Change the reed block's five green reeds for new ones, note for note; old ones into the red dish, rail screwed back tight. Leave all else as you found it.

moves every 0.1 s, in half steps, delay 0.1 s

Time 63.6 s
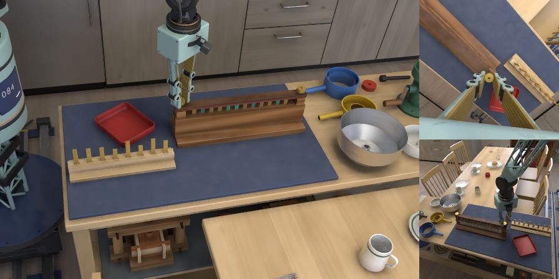C543 R492726532500600500448500415025e429542547

hold
hold
R500500498498500500510
hold
hold
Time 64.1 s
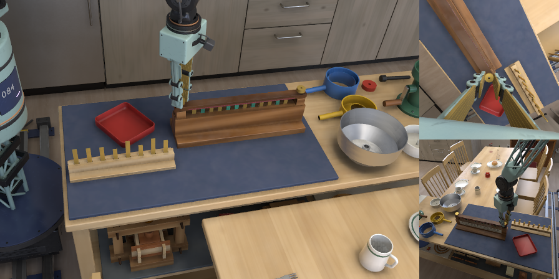C543 R492726532500600500457500410025e429542547

hold
R500498500500504500500
R500500500500532500500
R500500500500564500500
R500500502500584500500
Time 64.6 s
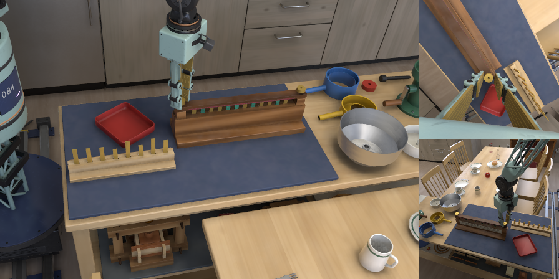C543 R492725532500600500444500417035e429542547

R500500500500586500500
R500500500500586500500
R500500500500586500500
R500500500500588500500
R500500500500586500500
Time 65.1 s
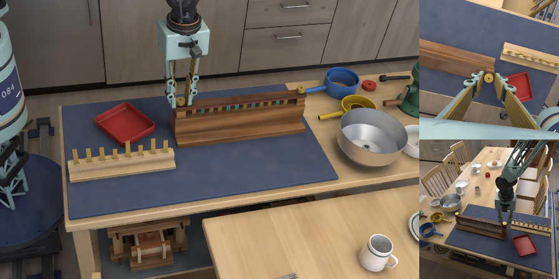C543 R492725532500600500402500480035e429542547

R500500500500586500500
R500500500500586500500
R500500500500586500500
R500500500500586500500
R500500500500588500500
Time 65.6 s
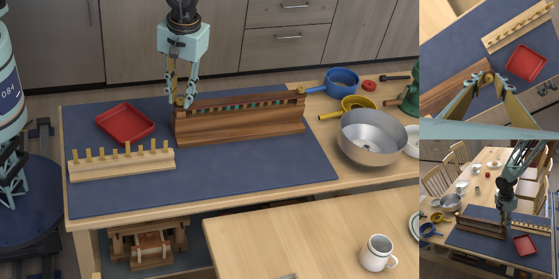C543 R492726532500600500416500554035e429542547

R500500500500586500500
R500500500500586500500
R500500500500586500500
R500500500500586500500
R500502500500586500500
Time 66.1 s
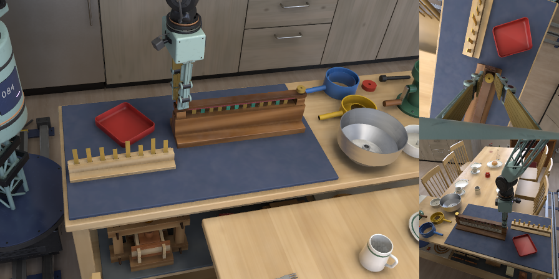C543 R492725532500600500478500598035e429542547

R500500500500586500500
R500500500500588500500
R500500500500586500500
R500500500500586500500
R500500500500586500500
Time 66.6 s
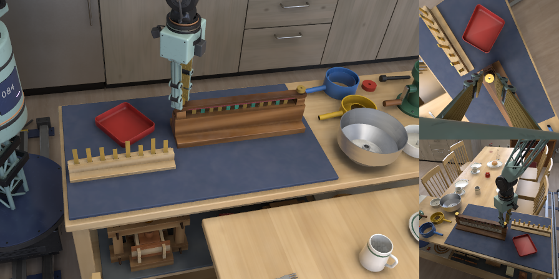C543 R492726532500600500552500585035e429542547

R500500500500586500500
R500500500500586500500
R500500500500588500500
R500500500500588500500
R500500500500586500500
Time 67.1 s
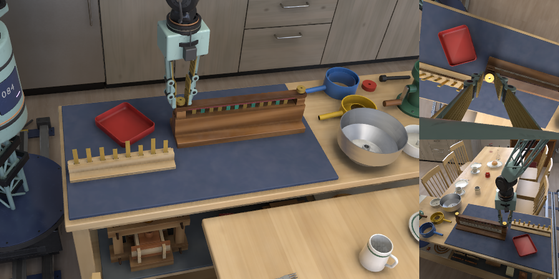C543 R492725532500600500597500524035e429542547

R500500500500586500500
R500500500500586500500
R500500500500586500500
R500500500500586500500
R500500500500586500500
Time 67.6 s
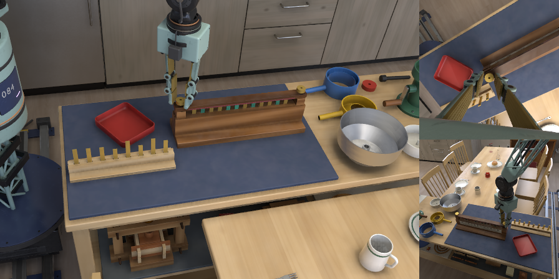C543 R492726532500600500586500449035e429542547

R500500500500586500500
R500500500500586500500
R500500500500586500500
R500500500500586500500
R500500500500578500500
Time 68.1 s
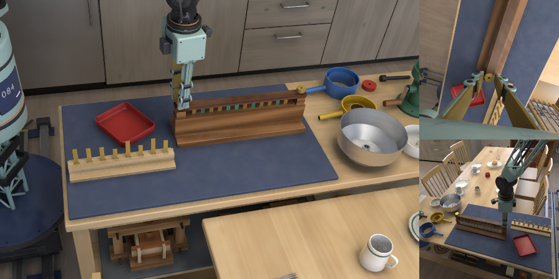C543 R492726532500600500526500403035e429542547

R500500500500550500500
hold
R500500500
R500498500500498500465
hold
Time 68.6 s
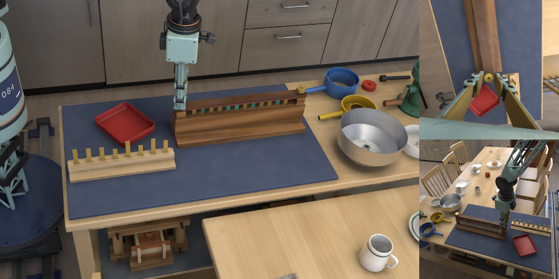C543 R492726532500600500496500400035e429542547

R500500500
hold
hold
hold
R500500500498492500500
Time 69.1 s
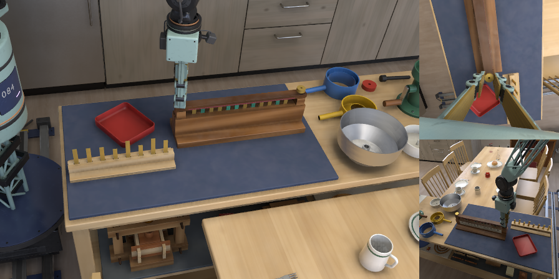C543 R492725532500600500497500400026e429542547

R500500500498462500500
R500500500500432500500
R500500498500416500500
R500500498500414500500
R500500500500414500500
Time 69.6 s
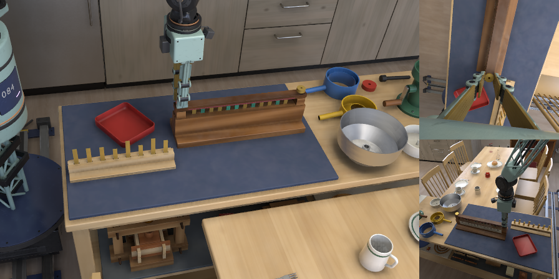C543 R492725532500600500544500410026e429542547

R500500500500414500500
R500500500500414500500
R500500500500414500500
R500500500500412500500
R500500500500414500500
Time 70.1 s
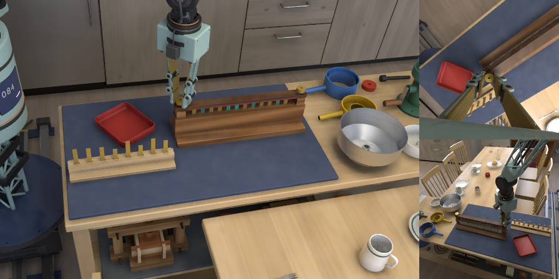C543 R492725532500600500594500466026e429542547

R500500500500414500500
R498500500500414500500
R498500500500412500500
R498500500500414500500
R498500500500414500500
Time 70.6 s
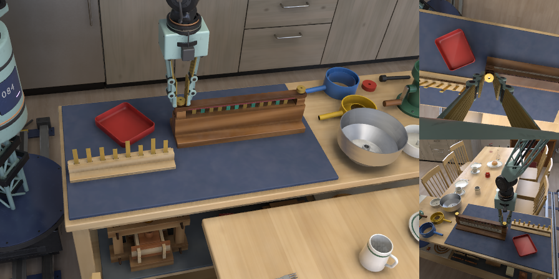C543 R492725532500600500591500542026e429542547

R498500500500414500500
R498500500500414500500
R498500500500414500500
R498500500500412500500
R498500500500412500500
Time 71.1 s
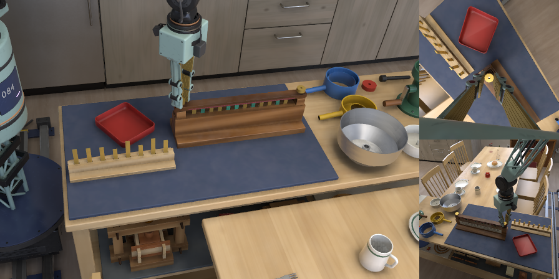C543 R492725532500600500536500593026e429542547

R498500500500414500500
R498500500500414500500
R498500500500414500500
R498500500500414500500
R498500498500414500500
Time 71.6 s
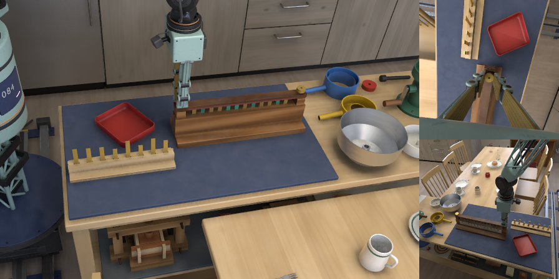C543 R492725532500600500460500592026e429542547

R498500498500414500500
R498500498500414500500
R498500498500412500500
R498500498498412500500
R498500498498414500500
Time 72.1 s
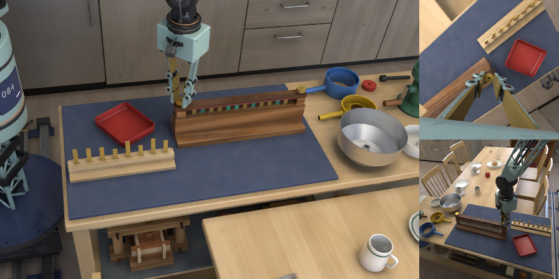C543 R492725532500600501407500537026e429542547

R498500498498414500500
R498500498500412500500
R498500498498414500500
R498500498498414500500
R500500498500414500500
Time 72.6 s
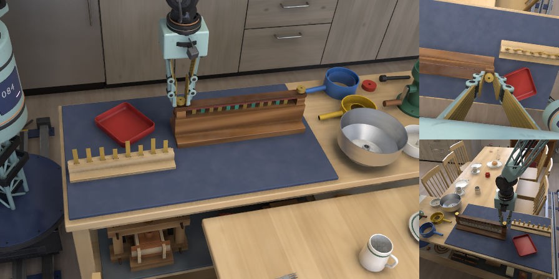C543 R492725532500600500407500462026e429542547

R500500498500414500500
R500500498500412500500
R500500498498426500500
R500500498498458500500
hold
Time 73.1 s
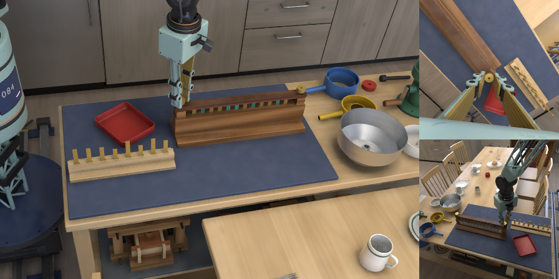C543 R492725532500600500455500411026e429542547

hold
R500500498500500500510
R500500498500500500508
hold
hold
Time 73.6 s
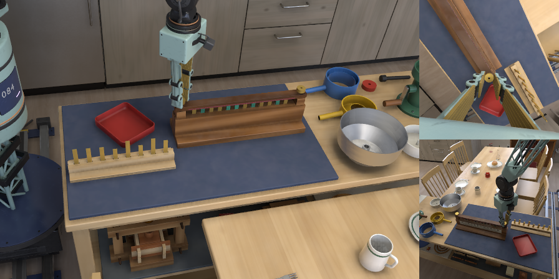C543 R492725532500600500457500410035e429542547

R500500500500504500500
R500500502500528500500
R500500500500560500500
R500500500500580500500
R500500500500586500500
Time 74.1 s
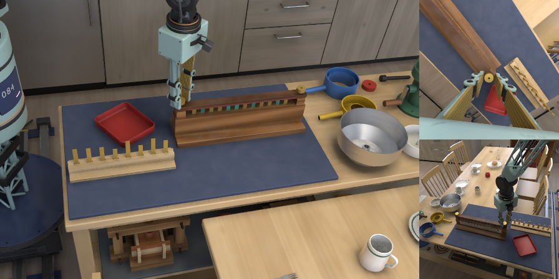C543 R492725532500600500434500425035e429542547

R500500500500586500500
R500500500500586500500
R500500500500586500500
R500500500500586500500
R500500500500584500500
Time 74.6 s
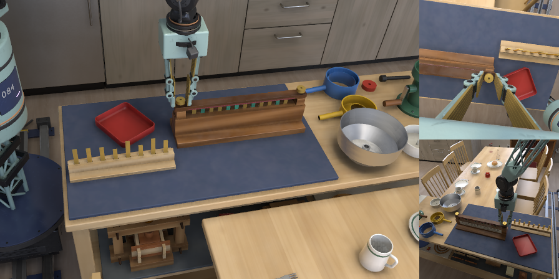C543 R492725532500600500400500493035e429542547

R500500500500584500500
R500500500500586500500
R500500500500586500500
R500500500500586500500
R500500500500584500500
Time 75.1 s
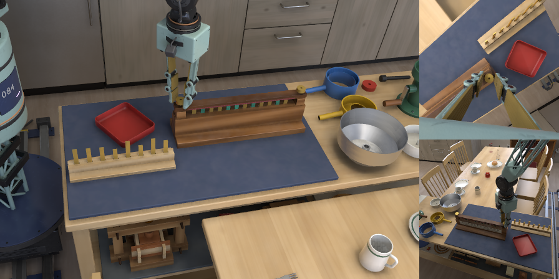C543 R492725532500600500423500564035e429542547

R500500500500584500500
R500500500500586500500
R500500500500586500500
R500500500500584500500
R500500500502586500500
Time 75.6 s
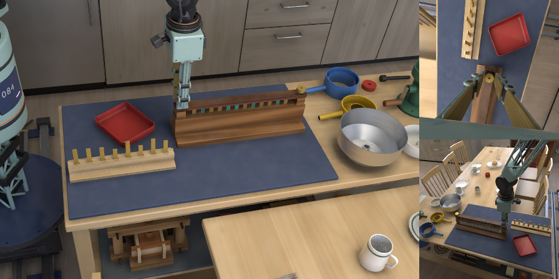C543 R492725532500600500489500599035e429542547

R500500500502586500500
R500500500500586500500
R500500500500584500500
R500500500500584500500
R500500500500584500500
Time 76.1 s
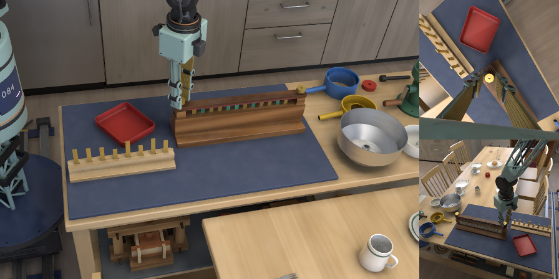C543 R492725532500600500560500580035e429542547

R500500502500584500500
R500500500500558500500
R500500500500526500500
R500500500
R500500500500498500465
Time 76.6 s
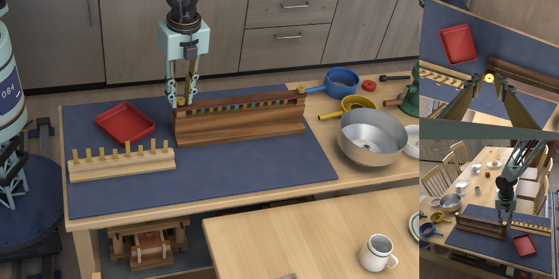C543 R492725532500600500591500541035e429542547

hold
hold
hold
hold
hold
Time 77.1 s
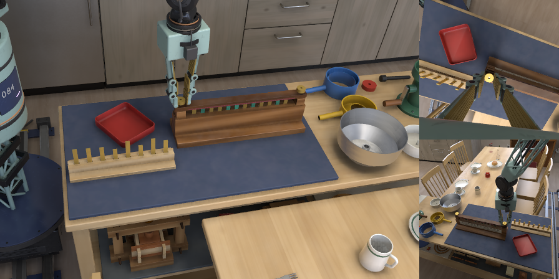C543 R492725532500600500591500542026e429542547

R498500500500498500500
R498500500500474500500
R498500500500440500500
R498500500500418500500
R498500500500414500500
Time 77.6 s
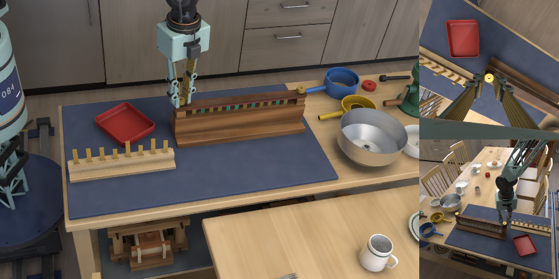C543 R492725532500600500571500570026e429542547

R498500500500414500500
R498500500500414500500
R498500500500414500500
R498500500500414500500
R498500500500412500500
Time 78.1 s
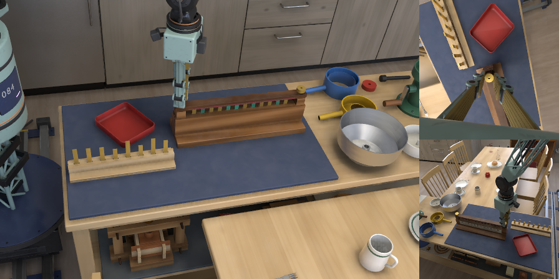C543 R492725532500600500503500600026e429542547

R498500500500412500500
R498500500500414500500
R498500500500414500500
R498500498500414500500
R498500498500412500500
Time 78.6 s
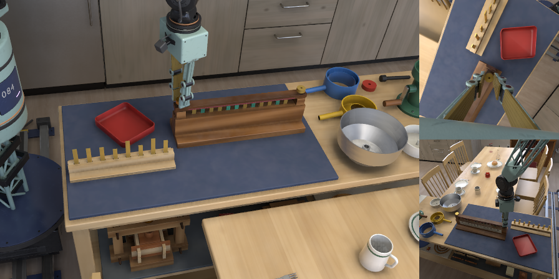C543 R492725532500600501433500574026e429542547

R498500498498412500500
R498500500498412500500
R498500498498414502500
R498500498500414500500
R500500498500414500500
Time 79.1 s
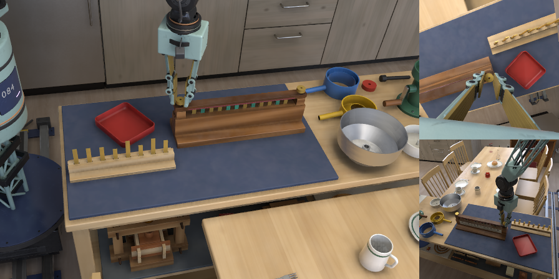C543 R492725532500600500400500507026e429542547

R500500498500414500500
R500500500498414500500
R500500500498414500500
R500500500500414500500
R500500498500414500500
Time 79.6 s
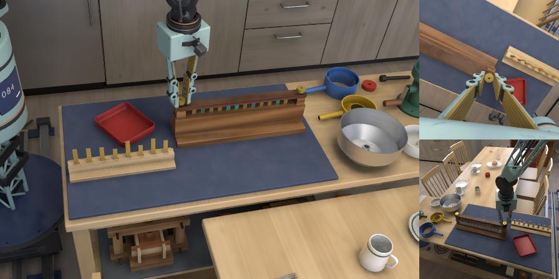C543 R492725532500600500424500435026e429542547

R500498498500418500500
R500498500500442500500
R500500500
R500500500500496500500
hold
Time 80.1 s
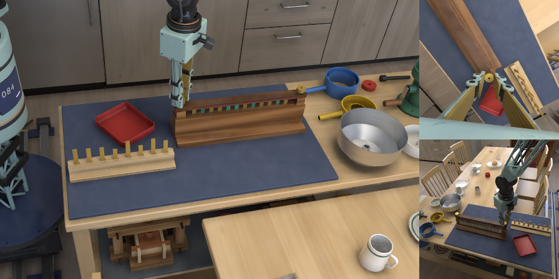C543 R492725532500600500456500410026e429542547

hold
R500498500
R500494500
R500492500
R500490500
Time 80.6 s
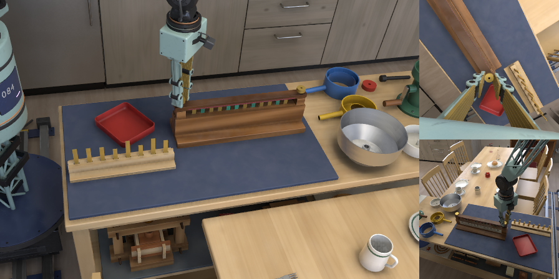C543 R492724532500600500456500410026e428541547

R500490500
R500490500
R500494500
hold
hold
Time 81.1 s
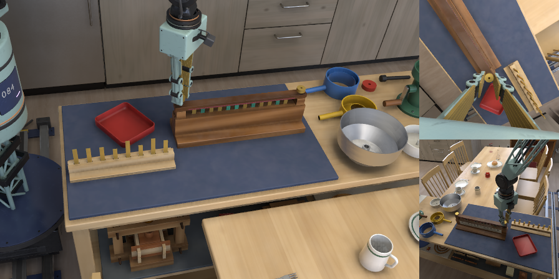C543 R492722532500600500456500410026e427540548

R500478500
R500460502
R501460508500504500500
R501480516500512500500
R504494529500524502500
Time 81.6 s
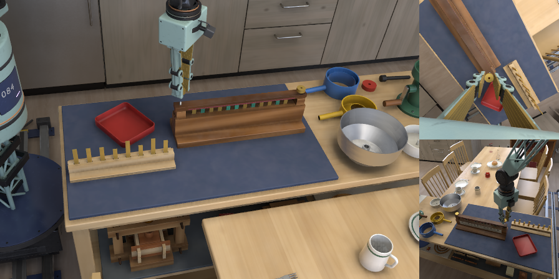C543 R492716534500600500453500412026e422537550

R503498543500538500500
R506502562500552500500
R507506574500562500500
R506508580502568500500
R506512580502572500500
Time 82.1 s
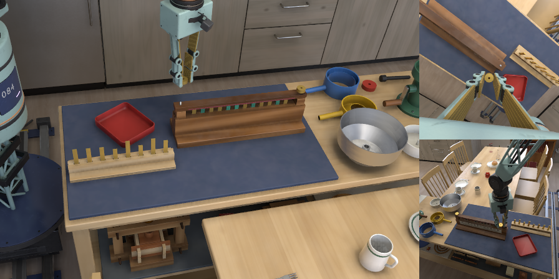C543 R493717549500600499418499443026e424537559

R505520572502572498500
R505532561502574498500
R503548547504576499500
R503558533504576499500
R501570518502576500500
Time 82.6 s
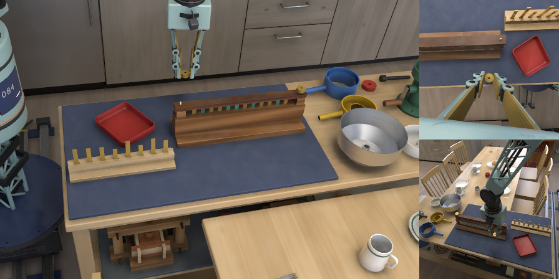C543 R494726564500600499400500506026e431542567

R501578508502574500500
R500586502500574498500
R498588500500574498500
R500578502500568498500
R500564500500556498500
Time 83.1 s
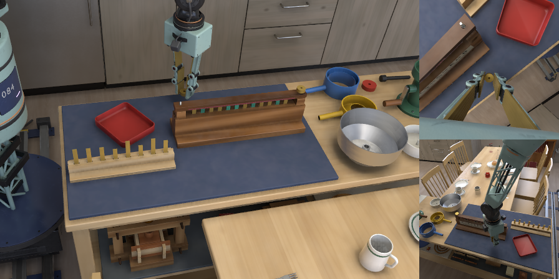C543 R495747565499600500425499566026e446555567

R498542500500536498500
R498528500500520498500
R500522500500508500500
R500526500
R500522500
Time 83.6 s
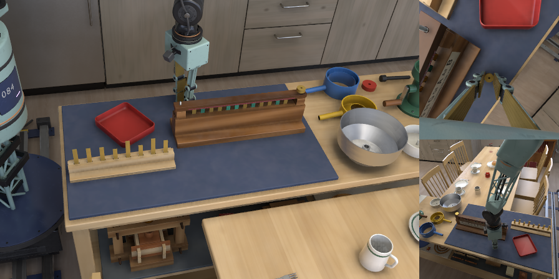C543 R495756565500600500438500579026e452562566

hold
hold
R500500500500502500517
R500500500
hold
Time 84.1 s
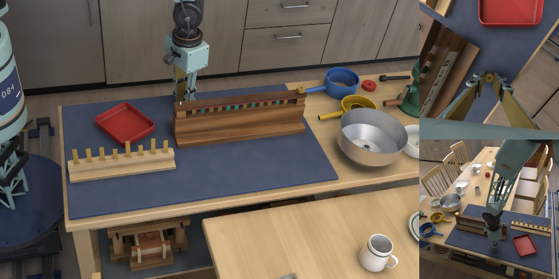C543 R494757565500600500439500579028e452562566

hold
hold
hold
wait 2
R500478500
R500458500
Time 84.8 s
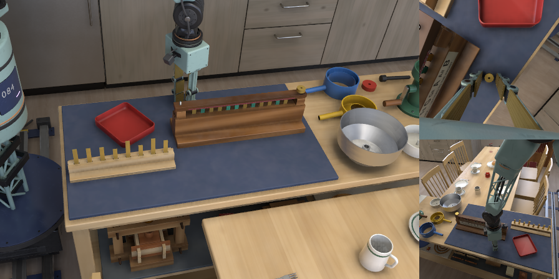C543 R495756565500600500439500579043e452562566

R500454500
R500468500500506500500
R500466500500518500500
R498450500500534500500
R500430500500552500500
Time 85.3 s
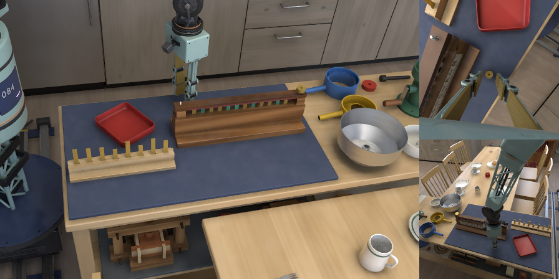C543 R494745565501600500449500586043e444553567

R502414500500566502500
R504402501500572502500
R510404500500574502500
R525416498500572502500
R537428496500566500500
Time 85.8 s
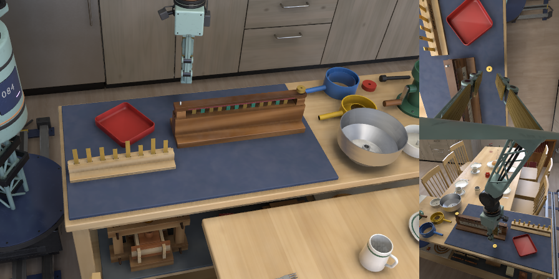C543 R496722565501600500509500600043e429540568

R541452496502558502500
R537470496502552502500
R547484495500558500500
R558490493500566500500
R576494492500572500500
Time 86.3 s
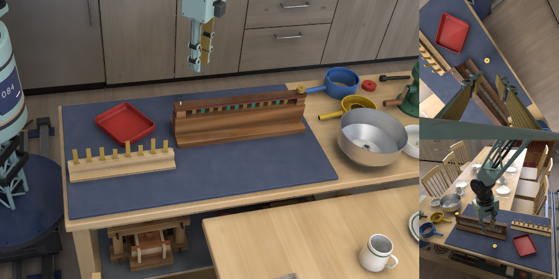C543 R508713563500600500559500580043e430541567

R591498490500574498500
R599502491500576498500
R601502490498576498500
R603504488498576498500
R603504490499574496500
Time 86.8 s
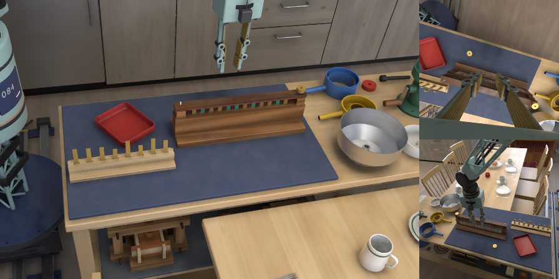C543 R532713561498600500597502526043e443553566

R603504490499574496500
R603504490499576496500
R603504490499576496500
R603504488499576494500
R603504490499574494500
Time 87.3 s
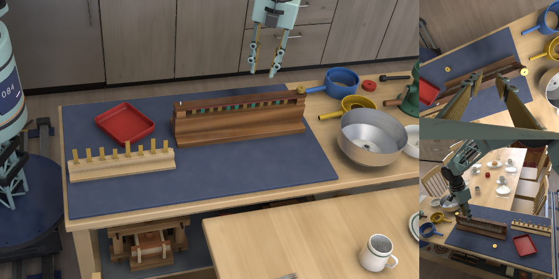C543 R558713558498600500591502459043e458570564

R601504490499574494500
R599504491499572496500
R593504490499568496500
R574506493499554496500
R551504496499536494500
